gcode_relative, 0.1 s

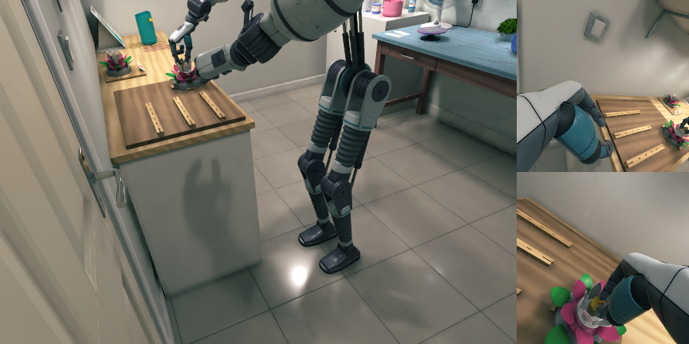R 452 -592 939, 1 -1 -100, 100 -5 1, 0, tips 21 47 153, 24 78 155, 9 54 87. L 511 112 1080, -25 -79 -57, -97 20 14, 16, tips 22 -32 153, 23 -83 155, 9 -55 92. Base. Camera 791 1078 1398, -31 -77 -56, -91 41 -7

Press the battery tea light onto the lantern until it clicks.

T1 G91 G1 X-0.1 Y0.0 Z-2.3 A0.0 B0.0 C0.0 S0.4
T2 G91 G1 X0.0 Y0.0 Z0.0 A0.0 B0.0 C0.0 S16.5
